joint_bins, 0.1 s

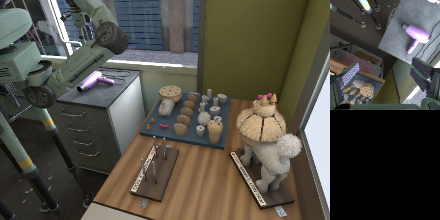R joints 7 116 -49 112 -47 112 -56, 383 275 329, 0 0 -100, 0 100 0, 120. Torso joints 618. Base. Camera 627 -814 631, 9 81 -57, 99 -15 -7

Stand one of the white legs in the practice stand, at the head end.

129 126 128 128 127 128 127 255 128 148 124 125
